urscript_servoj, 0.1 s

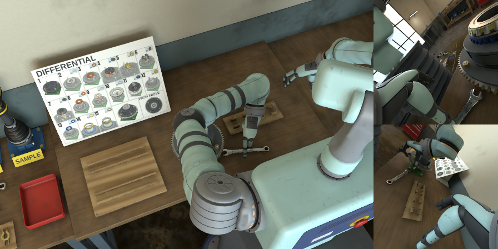R joints 46 81 -62 111 110 -43 -19, 421 -270 153, 0 1 -100, 50 87 1, 81, tips 13 -8 104, 18 86 105, 4 86 105. L joints 69 7 -79 71 150 -136 -75, 310 -11 95, -6 7 -100, 89 -44 -9, 60, tips 13 10 103, 13 -89 104, 5 -36 63. Torso joints 328. Base. Camera -170 375 1180, 49 -18 -85, -37 -93 -1
servoj([0.7999, 1.4149, -1.0821, 1.9315, 1.9131, -0.7420, -0.3401]) # right
rq_move(0) # right
set_thumb([0.013, -0.008, 0.104]) # right
set_index([0.018, 0.086, 0.105]) # right
set_middle([0.004, 0.086, 0.105]) # right
servoj([1.2104, 0.1306, -1.3766, 1.2340, 2.6148, -2.3746, -1.3160]) # left
rq_move(66) # left
set_thumb([0.013, 0.010, 0.103]) # left
set_index([0.013, -0.089, 0.104]) # left
set_middle([0.005, -0.036, 0.063]) # left
set_torso([0.328])
set_base([0.000, 0.000, 0.0000])

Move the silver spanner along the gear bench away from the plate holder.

rq_move(2) # right
set_thumb([0.013, -0.007, 0.105]) # right
set_middle([0.004, 0.087, 0.105]) # right
servoj([1.1895, 0.1233, -1.3666, 1.2155, 2.5751, -2.3617, -1.3249]) # left
rq_move(113) # left
set_thumb([0.013, -0.002, 0.100]) # left
set_index([0.013, -0.079, 0.102]) # left
set_middle([0.006, -0.036, 0.062]) # left
